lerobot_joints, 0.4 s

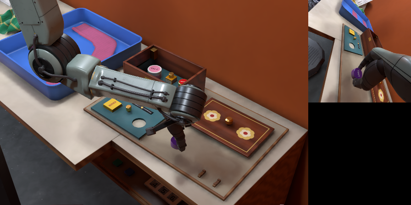R joints 53 4 86 35 -104 -126, 380 -215 77, 17 -6 -98, 27 96 -1, 22, tips 20 28 149, 20 84 150, 8 54 76, -14 51 67. Torso joints 834. Camera -92 -892 891, 39 67 -64, 86 -51 0
{"j1.pos": 52.9, "j2.pos": 4.1, "j3.pos": 85.8, "j4.pos": 35.4, "j5.pos": -104.1, "j6.pos": -126.1, "grip.pos": 19, "thumb_x.pos": 19.6, "thumb_y.pos": 27.7, "thumb_z.pos": 148.7, "index_x.pos": 20.3, "index_y.pos": 83.7, "index_z.pos": 150.1, "middle_x.pos": 8.2, "middle_y.pos": 53.9, "middle_z.pos": 75.7, "ring_x.pos": -13.5, "ring_y.pos": 51.4, "ring_z.pos": 67.3, "t1.pos": 834.3}

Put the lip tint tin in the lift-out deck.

{"j1.pos": 45.5, "j2.pos": -3.3, "j3.pos": 93.7, "j4.pos": 35.3, "j5.pos": -106.7, "j6.pos": -128.6, "grip.pos": 6, "thumb_x.pos": 20.5, "thumb_y.pos": 38.4, "thumb_z.pos": 146.7, "index_x.pos": 21.7, "index_y.pos": 73.0, "index_z.pos": 148.1, "middle_x.pos": 8.2, "middle_y.pos": 53.1, "middle_z.pos": 76.1, "ring_x.pos": -13.5, "ring_y.pos": 51.5, "ring_z.pos": 67.0, "t1.pos": 834.3}
